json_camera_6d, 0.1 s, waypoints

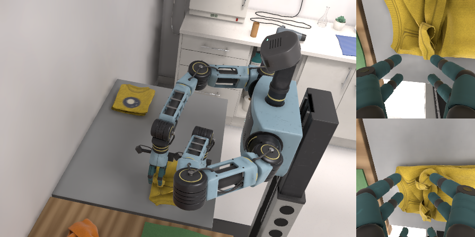R -81 223 1395, -12 83 55, 16 -53 83, 44, tips 19 -30 131, 19 30 131, -19 30 131, -19 -29 131. L 59 247 1388, -12 83 55, 16 -53 83, 44, tips 19 30 131, 19 -30 131, -19 -30 131, -19 30 131. Base. Camera 1152, 10 -76 -64
{"right": {"position": [-0.081, 0.223, 1.395], "rotation": [-0.979, -0.187, 0.075, 0.165, -0.525, 0.835], "gripper": 0.044, "thumb": [0.019, -0.030, 0.131], "index": [0.019, 0.030, 0.131], "middle": [-0.019, 0.030, 0.131], "ring": [-0.019, -0.029, 0.131]}, "left": {"position": [0.059, 0.247, 1.388], "rotation": [-0.980, -0.185, 0.075, 0.163, -0.526, 0.835], "gripper": 0.044, "thumb": [0.019, 0.030, 0.131], "index": [0.019, -0.030, 0.131], "middle": [-0.019, -0.030, 0.131], "ring": [-0.019, 0.030, 0.131]}, "base": [0.000, 0.000, 0.000]}

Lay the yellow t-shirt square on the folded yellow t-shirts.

{"right": {"position": [-0.079, 0.214, 1.406], "rotation": [-0.980, -0.187, 0.076, 0.166, -0.536, 0.827], "gripper": 0.031, "thumb": [0.019, -0.022, 0.129], "index": [0.019, 0.017, 0.128], "middle": [-0.019, 0.017, 0.129], "ring": [-0.019, -0.017, 0.128]}, "left": {"position": [0.059, 0.238, 1.398], "rotation": [-0.980, -0.185, 0.074, 0.163, -0.526, 0.835], "gripper": 0.029, "thumb": [0.019, 0.022, 0.130], "index": [0.019, -0.016, 0.128], "middle": [-0.019, -0.017, 0.128], "ring": [-0.019, 0.016, 0.128]}, "base": [0.001, 0.000, -0.001]}
